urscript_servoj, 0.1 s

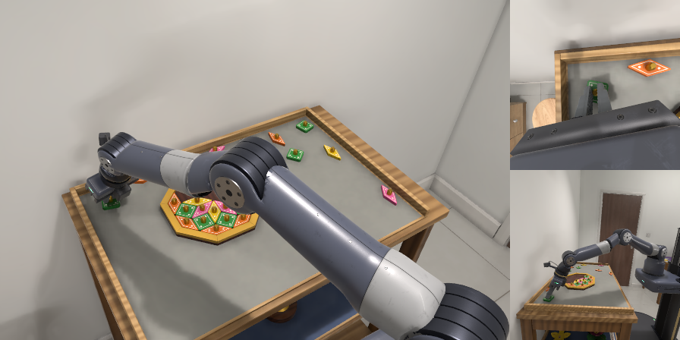R joints -22 79 27 -6 46 12, 780 276 32, 46 11 -88, 23 -97 0, 12. Torso joints 502. Base. Camera -41 414 831, 61 -41 -67, -53 -85 4
servoj([-0.3866, 1.3860, 0.4711, -0.1011, 0.8026, 0.2092])
rq_move(228)
set_torso([0.502])
set_base([0.000, 0.000, 0.0000])

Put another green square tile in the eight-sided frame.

servoj([-0.3863, 1.3609, 0.4771, -0.0990, 0.8213, 0.2062])
rq_move(238)
set_base([0.000, 0.000, 0.0002])
